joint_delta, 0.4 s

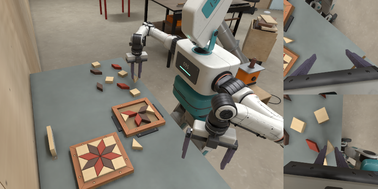R joints 97 79 -85 136 -80 97 153, 304 -300 927, 1 0 -100, -100 9 -1, 35. L joints 153 85 -126 111 -75 113 -103, 330 440 1028, 0 0 -100, -77 64 0, 128. Torso joints 308. Base. Camera 725 740 1657, -32 -72 -62, -92 38 4

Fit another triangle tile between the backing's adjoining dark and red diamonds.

R534324502460538501445490 L500500500500500500499500 B500500500
